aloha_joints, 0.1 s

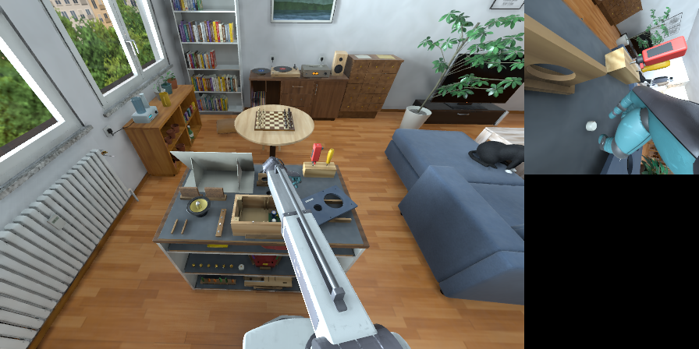R joints -12 79 256 -45 -81 56, 780 12 73, -33 -32 -89, 70 -71 0, 16, tips 15 23 122, 15 72 123, 6 36 86, -9 31 79, -19 32 71. Torso joints 694. Base. Camera 37 174 879, 73 2 -69, 2 -100 0
[-0.201, 1.386, 0.256, -0.788, -1.419, 0.972, 0.17, 0.015, 0.023, 0.122, 0.015, 0.072, 0.123, 0.006, 0.036, 0.086, -0.009, 0.031, 0.079, -0.019, 0.032, 0.071, 0.694, 0.000, 0.000, 0.000]

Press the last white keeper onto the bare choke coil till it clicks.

[-0.200, 1.386, 0.255, -0.788, -1.418, 0.971, 0.18, 0.015, 0.023, 0.122, 0.015, 0.072, 0.123, 0.006, 0.036, 0.086, -0.009, 0.031, 0.078, -0.018, 0.033, 0.071, 0.694, 0.000, 0.000, 0.000]
